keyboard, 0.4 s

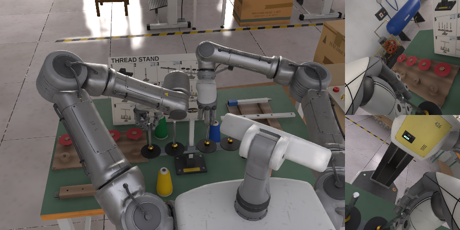R 123 802 937, 1 100 0, -7 0 -100, 6, tips 17 38 134, 26 60 135, 7 60 135, -11 43 72. L -87 802 909, 0 100 -1, 92 0 -38, 6, tips 16 -38 135, 26 -60 136, 7 -60 136, -11 -44 71. Base. Camera 1028, -1 64 77, 100 1 0

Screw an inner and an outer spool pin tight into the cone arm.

R> w1 e3 x6 thumb 0 2 -1 index -1 -2 0 middle 0 -1 -1 L> d1 r1 s1 e3 x6 thumb 1 -6 -2 index -1 2 -1 middle -1 2 -1 ring 0 0 -1
